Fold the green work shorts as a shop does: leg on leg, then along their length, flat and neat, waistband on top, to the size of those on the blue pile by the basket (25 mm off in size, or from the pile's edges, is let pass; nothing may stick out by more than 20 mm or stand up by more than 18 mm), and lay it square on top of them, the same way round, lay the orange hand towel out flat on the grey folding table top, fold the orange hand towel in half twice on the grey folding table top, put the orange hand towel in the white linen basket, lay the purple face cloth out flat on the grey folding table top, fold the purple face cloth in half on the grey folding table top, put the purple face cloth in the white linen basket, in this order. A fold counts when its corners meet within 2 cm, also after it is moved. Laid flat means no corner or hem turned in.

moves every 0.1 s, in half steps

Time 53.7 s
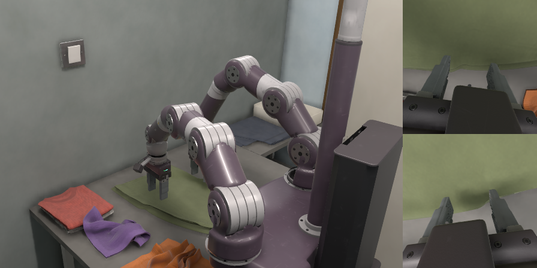C526 R507713595500600500435500576060e537601564 L470714563500600500565500424061e495619509

R498508499 L501508498
R498516499 L501518498
R500522500 L501524498
R500528500 L501530498
R500528500 L503530500
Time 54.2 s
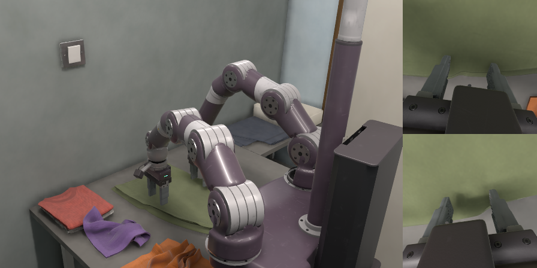C526 R506719595500600500435500576060e535605566 L470720563500600500565500424061e494623511

R498524499 L503526500
R498518499 L501520498
R500512497 L501512498
hold
R501498498
hold
